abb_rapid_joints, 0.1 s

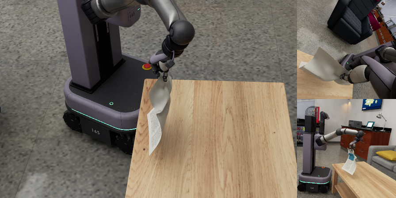R joints 125 1 -56 51 -155 111 -44, 476 -370 714, 17 3 -99, -99 1 -17, 0, tips 10 34 105, 14 44 106, 5 37 58, -9 35 51. Torso joints 365. Camera 1108 -1379 1699, -42 61 -67, 85 53 -5
MoveAbsJ [125.1,0.8,-55.8,51.3,-155.1,111.2,-44.0], vmax, fine, tool0;
g_MoveTo 0.0;
Set_thumb [10.3,34.0,105.0];
Set_index [14.2,43.9,105.6];
Set_middle [5.3,36.8,57.8];
Set_ring [-8.5,34.8,50.9];
Set_torso [365.4];

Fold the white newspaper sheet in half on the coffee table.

MoveAbsJ [124.4,-3.9,-59.1,57.8,-154.5,104.1,-58.9], vmax, fine, tool0;
g_MoveTo 0.1;
Set_thumb [13.2,39.9,103.4];
Set_index [15.1,38.4,103.5];
Set_middle [5.3,36.8,57.7];
Set_ring [-8.5,34.8,50.8];
